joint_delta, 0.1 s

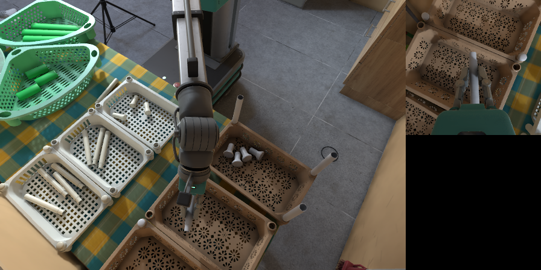R joints -41 173 203 -11 -51 -163, 803 625 101, 57 30 -77, 47 -88 0, 15. Torso joints 450. Camera 887 714 688, -40 -28 -87, -59 81 1

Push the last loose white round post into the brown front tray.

R500498498501502524485
